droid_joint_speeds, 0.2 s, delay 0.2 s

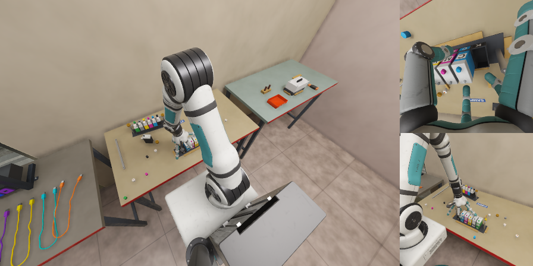R joints -5 28 129 -28 27 14, 452 -15 80, 0 -21 -98, 96 28 -6, 85, tips 0 -50 146, 108 -35 133, 29 39 146, -31 43 146, -110 -35 132. Torso joints 785. Base. Camera 3 148 861, 49 -31 -82, -53 -85 0

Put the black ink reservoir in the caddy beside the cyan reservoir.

[0.00, 0.00, 0.00, 0.00, 0.00, 0.00, 0.41, 0.000, 0.000, 0.000, 0.000, 0.000, 0.000, 0.000, 0.000, 0.000, 0.008, -0.008, 0.000, -0.007, 0.000, -0.006, 0.000, 0.000, 0.000, 0.00]
